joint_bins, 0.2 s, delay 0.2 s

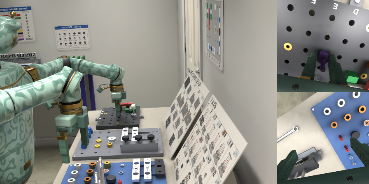R joints 124 53 -100 114 144 -113 107, 447 -239 167, 0 0 -100, 17 99 0, 110. L joints 106 84 -103 103 120 -99 56, 426 483 29, 0 0 -100, -11 99 0, 24. Torso joints 272. Base. Camera 785 -1147 599, -15 95 -27, 99 14 -6

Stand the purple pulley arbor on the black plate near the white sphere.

128 128 128 127 128 128 128 255 126 127 127 127 126 131 126 0 128 128 128 128
